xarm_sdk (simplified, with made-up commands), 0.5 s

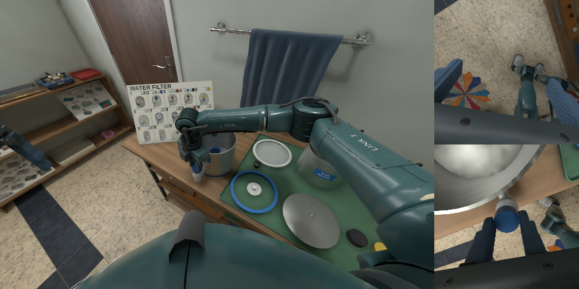R 455 21 114, 1 1 -100, -77 -64 -1, 31. L 351 398 304, 1 0 -100, 18 -98 0, 110. Base. Head -8 45. Camera 110 -12 564, 70 -10 -70, -14 -99 0
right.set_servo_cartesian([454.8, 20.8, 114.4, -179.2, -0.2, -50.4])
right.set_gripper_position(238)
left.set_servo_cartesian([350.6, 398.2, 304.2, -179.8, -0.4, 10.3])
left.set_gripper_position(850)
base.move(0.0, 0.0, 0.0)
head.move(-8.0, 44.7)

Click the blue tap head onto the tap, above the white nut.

right.set_servo_cartesian([454.5, 21.0, 104.5, -179.2, -0.2, -50.4])
right.set_gripper_position(0)
left.set_servo_cartesian([350.6, 398.3, 304.2, -179.8, -0.4, 10.3])
